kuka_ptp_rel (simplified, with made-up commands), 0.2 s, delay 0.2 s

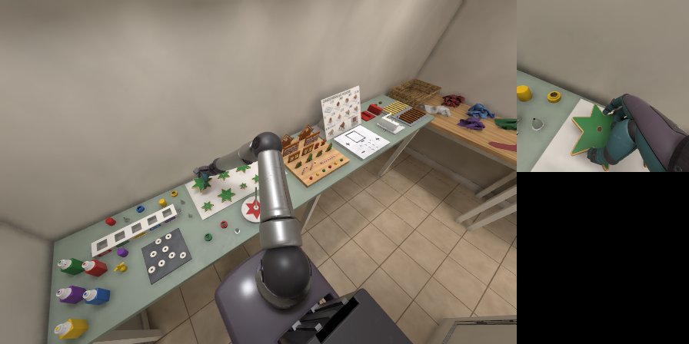R joints 28 78 36 72 -23 5 1, 714 34 69, 0 37 -93, 100 1 1, 46, tips 15 4 124, 15 87 126, 7 43 67, -10 40 60, -21 40 54. Torso joints 847. Base. Camera 9 111 889, 55 -36 -76, -55 -84 0

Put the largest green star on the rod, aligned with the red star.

PTP_REL {A1 5.57, A2 -5.28, A3 2.16, A4 7.43, A5 -0.02, A6 -0.13, A7 -0.65}
GRIP(31.0)
SET_middle({middle_x 0.0, middle_y 0.0, middle_z -1.4})
SET_little({little_x -0.4, little_y 1.2, little_z -1.0})
